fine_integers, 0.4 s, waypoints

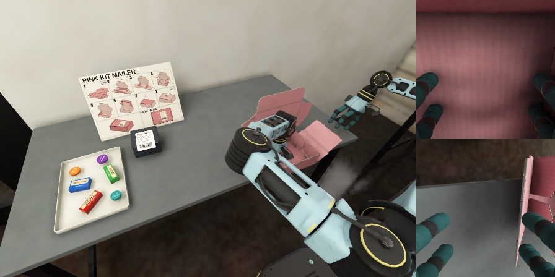R 479 -288 112, 0 44 -90, 0 90 44, 70, tips 18 -43 129, 19 43 129, -19 43 129, -19 -43 129. L 479 51 16, 0 0 -100, 0 100 0, 93, tips 19 55 131, 19 -55 131, -19 -55 131, -19 54 131. Base. Camera 72 515 701, 66 -27 -70, -38 -92 0
47861,-28787,11179,-33,30571,7107,6969,1848,-4270,12922,1857,4319,12908,-1857,4325,12883,-1857,-4270,12923,47900,5143,1570,48,31408,31,9336,1856,5464,13117,1857,-5492,13094,-1857,-5451,13088,-1857,5448,13115,0,0,0

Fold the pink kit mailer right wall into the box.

47984,-29319,10815,-47,30669,6873,6967,1853,-4294,12961,1857,4313,12915,-1857,4320,12891,-1857,-4258,12918,47978,5200,436,42,31426,60,7836,1774,5249,13185,1857,-5200,13191,-1857,-5569,13186,-1857,5209,13176,3,-3,-1
